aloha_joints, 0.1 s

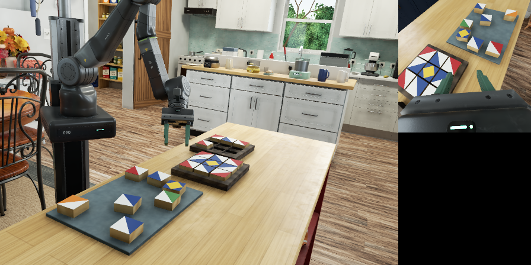R joints -39 50 108 -89 40 -33, 548 209 90, 62 -33 -71, -46 -89 0, 58. Torso joints 483. Base. Camera 1415 -279 422, -80 53 -28, 53 84 8
[-0.681, 0.874, 1.880, -1.556, 0.702, -0.568, 0.53, 0.483, 0.000, 0.000, 0.000]

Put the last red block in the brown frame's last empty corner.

[-0.584, 0.892, 1.849, -1.453, 0.741, -0.583, 0.53, 0.483, 0.000, 0.000, 0.000]
